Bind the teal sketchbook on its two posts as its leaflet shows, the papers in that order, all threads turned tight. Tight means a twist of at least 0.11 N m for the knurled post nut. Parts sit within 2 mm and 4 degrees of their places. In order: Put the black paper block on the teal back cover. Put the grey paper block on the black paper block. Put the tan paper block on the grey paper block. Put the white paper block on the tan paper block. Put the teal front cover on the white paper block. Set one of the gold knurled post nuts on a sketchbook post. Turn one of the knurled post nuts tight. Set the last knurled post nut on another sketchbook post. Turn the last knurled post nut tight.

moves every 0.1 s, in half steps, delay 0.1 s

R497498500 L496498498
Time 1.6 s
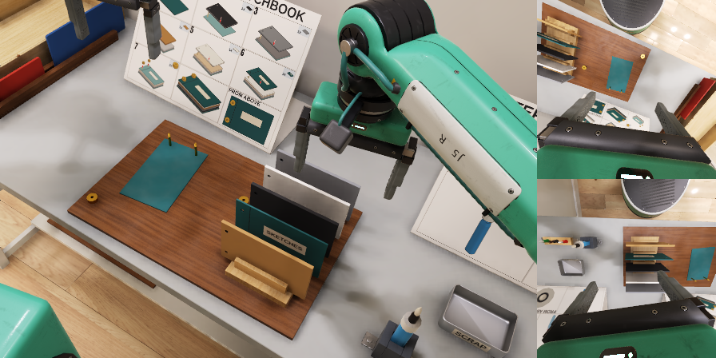C550 R532623353500600500405500532110e577582272 L450615408500600500405500531110e359571396

B503499494
B511498480
B520495462
R504502502 L505502503 B527493449
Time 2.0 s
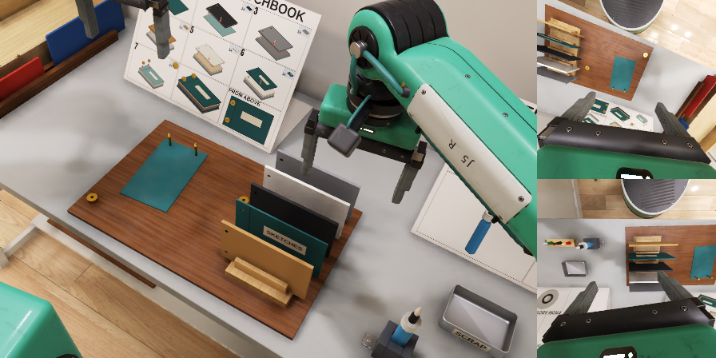C550 R536622351500600500406500535110e578582270 L456615408500600500406500535110e363571399

B532492441
B532492440
B528492446
B520495461
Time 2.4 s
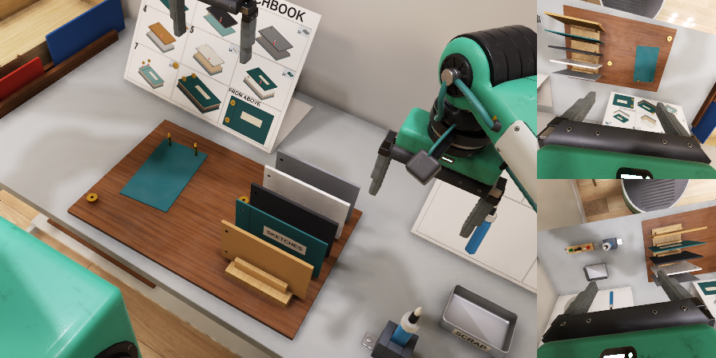C550 R558623341500600500414500551110e584582254 L489616412500600499414500551110e393571416

B511497479
hold
hold
hold
